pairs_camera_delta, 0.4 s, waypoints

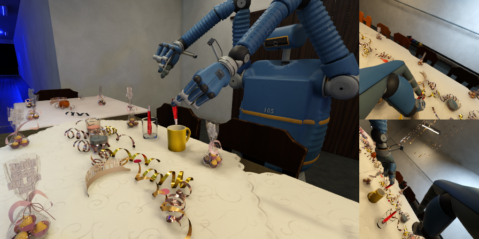R -96 -270 1122, -40 90 -18, -16 -26 -95, 18, tips 26 44 198, 28 106 200, 11 70 120, -19 65 106. L -7 -74 787, -74 56 37, 18 -36 91, 3, tips 27 -55 197, 29 -96 200, 11 -72 101, -18 -68 90. Camera 340, 0 -97 -25

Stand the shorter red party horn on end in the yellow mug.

R: position x=+0 y=+0 z=+1 rotation rx=-0.1 ry=+0.0 rz=+0.0 thumb thumb_x=+0 thumb_y=+0 thumb_z=+0 index index_x=+0 index_y=+0 index_z=+0 middle middle_x=+0 middle_y=+0 middle_z=+0 ring ring_x=+0 ring_y=+0 ring_z=+0 | L: position x=+5 y=-1 z=+13 rotation rx=+0.3 ry=-3.9 rz=-1.0 grip=-3 thumb thumb_x=+2 thumb_y=-15 thumb_z=-4 index index_x=+2 index_y=+15 index_z=-5 middle middle_x=+0 middle_y=+0 middle_z=+0 ring ring_x=+0 ring_y=+0 ring_z=+0
